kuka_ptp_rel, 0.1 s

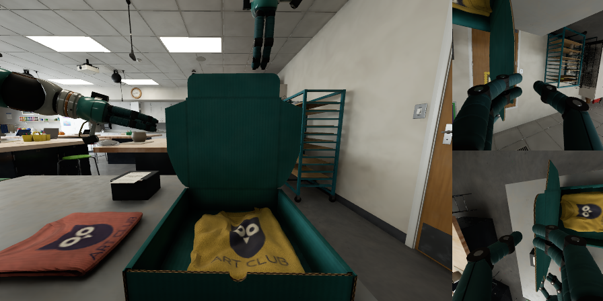R joints 146 49 -102 70 110 -82 -129, 613 -110 415, 42 -3 -91, -90 6 -42, 15, tips 0 -17 145, 12 15 147, -12 15 147. L joints 81 77 -65 85 -14 37 9, 634 184 253, 42 -87 -26, 90 44 0, 16, tips 0 17 146, 12 -16 146, -12 -16 146. Torso joints 441. Base. Head -3 8. Camera 197 -5 241, 99 -5 -14, -5 -100 0

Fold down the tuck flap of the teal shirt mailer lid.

R: PTP_REL {A1 -0.48, A2 0.61, A3 -0.04, A4 1.98, A5 -0.63, A6 0.90, A7 1.26}
R: GRIP(14.6)
L: GRIP(15.9)
